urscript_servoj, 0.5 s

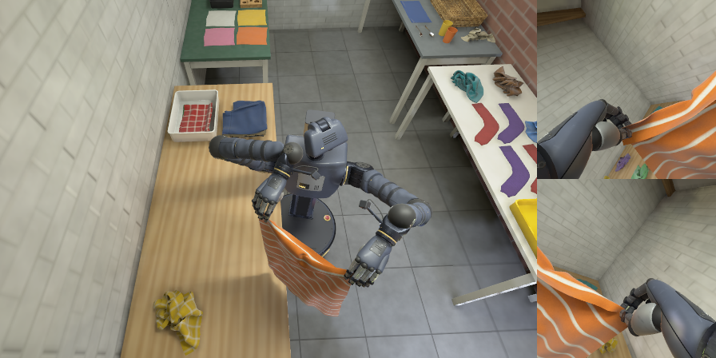R joints 151 30 -91 97 78 -105 75, 468 -146 549, 47 -17 -87, 81 -31 50, 0, tips 17 48 121, 20 62 126, 4 59 126, -13 53 122, -28 54 109. L joints 122 35 -67 72 90 -71 14, 610 134 549, 42 -26 -87, -74 45 -50, 0, tips 15 -53 123, 21 -68 125, 4 -66 125, -12 -60 121, -27 -65 109. Torso joints 587. Base. Camera 863 -66 1423, -52 -10 -85, -17 98 -1
servoj([2.6401, 0.5167, -1.5884, 1.6882, 1.3690, -1.8250, 1.3090]) # right
rq_move(255) # right
set_thumb([0.017, 0.048, 0.121]) # right
set_index([0.020, 0.062, 0.126]) # right
set_middle([0.004, 0.059, 0.126]) # right
set_ring([-0.013, 0.053, 0.122]) # right
set_little([-0.028, 0.054, 0.109]) # right
servoj([2.1248, 0.6076, -1.1699, 1.2549, 1.5681, -1.2333, 0.2440]) # left
rq_move(255) # left
set_thumb([0.015, -0.053, 0.123]) # left
set_index([0.021, -0.068, 0.125]) # left
set_middle([0.004, -0.066, 0.125]) # left
set_ring([-0.012, -0.060, 0.121]) # left
set_little([-0.027, -0.065, 0.109]) # left
set_torso([0.587])
set_base([0.000, 0.000, 0.0000])

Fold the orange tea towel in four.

servoj([2.6405, 0.5159, -1.5883, 1.6882, 1.3685, -1.8256, 1.3094]) # right
set_thumb([0.018, 0.066, 0.111]) # right
set_index([0.020, 0.042, 0.119]) # right
set_middle([0.004, 0.049, 0.121]) # right
servoj([2.1249, 0.6107, -1.1680, 1.2568, 1.5687, -1.2342, 0.2439]) # left
set_thumb([0.019, -0.078, 0.109]) # left
set_index([0.021, -0.053, 0.121]) # left
set_middle([0.004, -0.058, 0.122]) # left
set_base([-0.033, -0.004, 0.2534])
